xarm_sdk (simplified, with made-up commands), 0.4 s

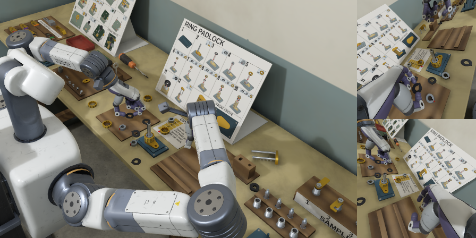R 457 -158 109, -9 12 -99, 80 60 0, 19, tips 17 23 106, 17 69 107, 6 44 73, -9 40 65, -22 39 59. L 423 114 45, -9 -13 -99, -82 58 0, 14, tips 17 -26 107, 17 -66 108, 6 -44 64, -10 -42 57, -22 -41 52. Base. Camera -173 -817 952, 51 57 -64, 76 -65 1
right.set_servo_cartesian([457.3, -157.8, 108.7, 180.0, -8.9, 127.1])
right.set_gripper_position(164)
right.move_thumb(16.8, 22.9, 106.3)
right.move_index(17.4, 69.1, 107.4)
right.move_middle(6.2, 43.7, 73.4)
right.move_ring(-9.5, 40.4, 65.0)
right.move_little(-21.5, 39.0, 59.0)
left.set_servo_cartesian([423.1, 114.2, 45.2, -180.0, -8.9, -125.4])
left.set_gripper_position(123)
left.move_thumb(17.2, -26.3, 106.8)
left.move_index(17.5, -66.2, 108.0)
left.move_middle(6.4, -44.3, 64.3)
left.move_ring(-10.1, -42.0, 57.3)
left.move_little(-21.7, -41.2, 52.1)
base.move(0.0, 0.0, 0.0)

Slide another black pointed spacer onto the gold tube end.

right.set_servo_cartesian([458.2, -159.9, 107.7, 180.0, -8.9, 127.1])
right.set_gripper_position(173)
right.move_thumb(17.2, 22.8, 106.8)
right.move_index(17.0, 71.0, 108.0)
right.move_middle(6.2, 43.7, 74.4)
right.move_ring(-9.5, 40.4, 66.0)
right.move_little(-21.4, 39.0, 60.0)
left.set_servo_cartesian([422.6, 86.7, 82.2, -181.5, -6.5, -140.3])
left.set_gripper_position(0)
left.move_thumb(17.0, -29.7, 105.2)
left.move_index(18.4, -61.6, 105.8)
left.move_middle(6.5, -44.4, 64.3)
left.move_ring(-10.6, -41.4, 57.9)
left.move_little(-21.1, -40.4, 52.7)
base.move(0.0, -0.2, 0.0)
